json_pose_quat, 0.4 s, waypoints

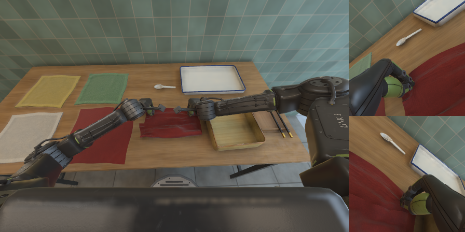R 468 -85 15, 5 6 -100, 100 4 5, 0, tips 17 42 125, 22 47 124, 6 46 125, -10 40 59, -21 40 54. L 469 123 15, 4 -7 -100, -100 -2 -3, 0, tips 16 -44 124, 25 -48 125, 7 -46 125, -10 -40 64, -21 -39 58. Base. Head 0 57. Camera 91 0 577, 54 0 -84, 0 -100 0
{"right": {"position": [0.468, -0.085, 0.015], "rotation": [0.003, -0.692, -0.721, -0.036], "gripper": 0.000, "thumb": [0.017, 0.042, 0.125], "index": [0.022, 0.047, 0.124], "middle": [0.006, 0.046, 0.125], "ring": [-0.010, 0.040, 0.059], "little": [-0.021, 0.040, 0.054]}, "left": {"position": [0.469, 0.123, 0.015], "rotation": [0.013, 0.713, -0.700, 0.038], "gripper": 0.000, "thumb": [0.016, -0.044, 0.124], "index": [0.025, -0.048, 0.125], "middle": [0.007, -0.046, 0.125], "ring": [-0.010, -0.040, 0.064], "little": [-0.021, -0.039, 0.058]}, "base": [0.000, 0.000, 0.000], "head": [-0.002, 0.999]}

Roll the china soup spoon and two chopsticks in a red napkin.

{"right": {"position": [0.459, -0.085, 0.027], "rotation": [0.012, -0.695, -0.719, -0.027], "thumb": [0.020, 0.077, 0.105], "index": [0.019, 0.032, 0.116], "middle": [0.004, 0.031, 0.115], "ring": [-0.010, 0.042, 0.056], "little": [-0.021, 0.041, 0.052]}, "left": {"position": [0.460, 0.123, 0.023], "rotation": [0.020, 0.717, -0.696, 0.030], "thumb": [0.019, -0.079, 0.106], "index": [0.018, -0.032, 0.117], "middle": [0.004, -0.031, 0.115], "ring": [-0.010, -0.040, 0.059], "little": [-0.020, -0.040, 0.055]}}
